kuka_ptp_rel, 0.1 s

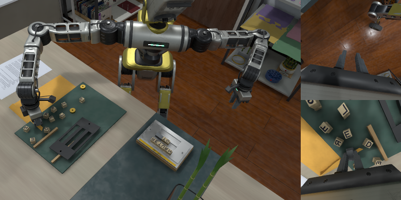R joints 85 85 -96 90 -90 79 -115, 381 -511 35, 0 0 -100, 86 50 1, 17. L joints 77 100 -73 128 -86 92 -54, 280 399 120, 0 0 -100, -99 -14 0, 28. Torso joints 301. Base. Camera 1073 -147 1075, -63 11 -77, 2 99 13

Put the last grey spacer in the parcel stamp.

R: PTP_REL {A1 1.32, A2 0.04, A3 1.53, A4 0.69, A5 0.03, A6 3.05, A7 1.14}
R: GRIP(13.7)
